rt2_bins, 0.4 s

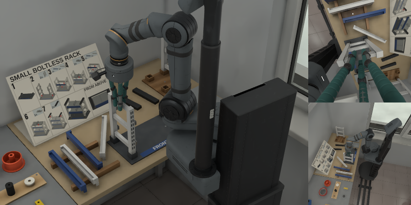R 361 248 231, 8 1 -100, 79 61 7, 20. Base. Camera -937 861 1311, 69 -40 -60, -51 -86 -1

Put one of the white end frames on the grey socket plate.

0 128 128 127 128 128 128 188 128 128 128
